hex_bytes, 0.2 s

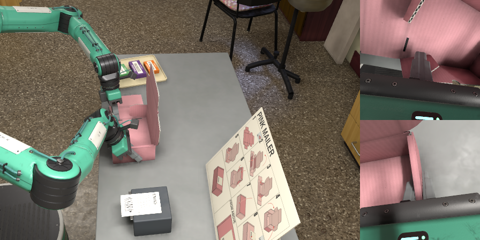R -95 1023 970, 56 82 12, 18 1 -98, 9. L -189 1005 1150, 14 96 -23, 34 -27 -90, 0. Base. Camera 1847, 3 66 75, 100 -5 0

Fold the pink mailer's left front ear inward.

800800800800800800EBA84081564F825848838FEF800800800
